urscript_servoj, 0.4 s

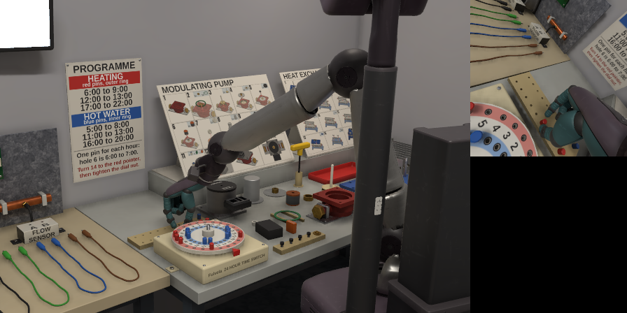R joints -47 18 -5 106 10 20 -11, 423 362 30, 0 0 -100, 71 71 0, 7, tips 15 32 124, 15 63 125, 6 44 74, -10 40 66, -22 39 60. Torso joints 534. Base. Camera -823 703 585, 89 -35 -28, -36 -93 1
servoj([-0.8239, 0.3132, -0.0948, 1.8471, 0.1712, 0.3415, -0.1855])
rq_move(237)
set_thumb([0.015, 0.032, 0.124])
set_index([0.015, 0.063, 0.125])
set_middle([0.006, 0.044, 0.074])
set_ring([-0.010, 0.040, 0.066])
set_little([-0.022, 0.039, 0.060])
set_torso([0.534])
set_base([0.000, 0.000, 0.0000])

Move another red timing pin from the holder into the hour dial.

servoj([-0.8239, 0.3165, -0.0935, 1.8497, 0.1694, 0.3363, -0.1879])
rq_move(253)
set_thumb([0.015, 0.036, 0.124])
set_index([0.016, 0.058, 0.125])
set_ring([-0.010, 0.040, 0.065])
